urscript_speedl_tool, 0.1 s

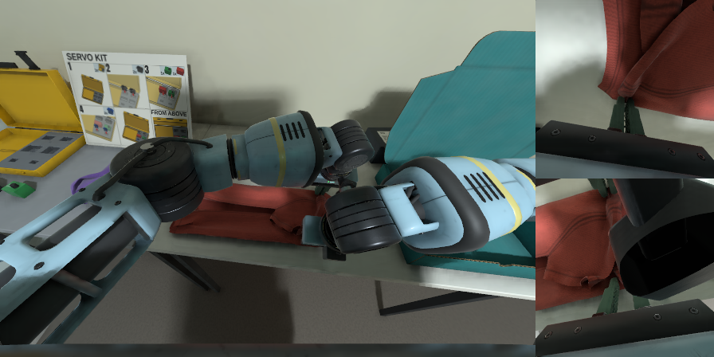R 124 408 167, 4 96 27, 99 0 -13, 21. L 151 407 313, 3 97 25, -99 0 12, 4. Base. Head 0 49. Camera 425, 0 75 66, 100 0 0

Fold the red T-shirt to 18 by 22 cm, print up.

speedl(in_tool([0.000, -0.014, -0.002, 0.08, 0.04, 0.03]), a=5) # right
rq_move(217) # right
speedl(in_tool([0.000, 0.000, 0.000, 0.00, 0.00, 0.00]), a=5) # left
rq_move(246) # left
set_base([0.000, 0.000, 0.00])
set_head([0.00, 0.00])
